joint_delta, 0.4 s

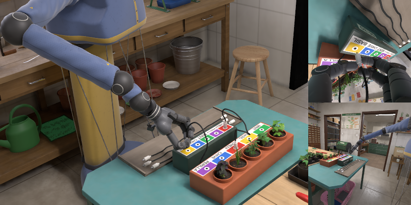R joints 87 78 -113 96 -24 11 9, 796 -557 914, 53 42 -73, -30 91 30, 2, tips 0 -15 158, 15 13 161, -15 6 157. Torso joints 791. Base. Camera 1500 -1843 1878, -49 73 -47, 85 52 -7

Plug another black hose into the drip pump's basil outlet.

R486491499489514501499498t500504498i500492496m500500500 B500500500
